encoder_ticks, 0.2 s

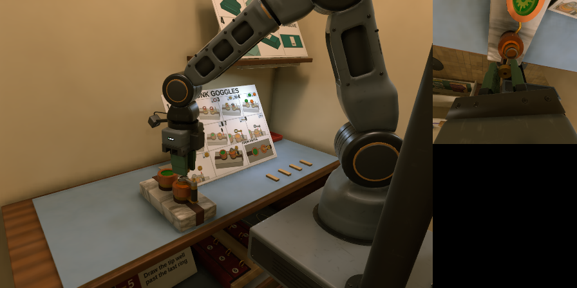R joints -37 14 118 0 48 -167, 371 230 1001, 0 0 -100, 40 -92 0, 23. Torso joints 528. Base. Camera -129 553 1291, 71 -60 -36, -64 -77 3
1633,2210,3387,2047,2594,150,23,528,0,0,2048

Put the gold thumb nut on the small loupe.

1621,2180,3431,2047,2581,160,12,528,0,0,2048
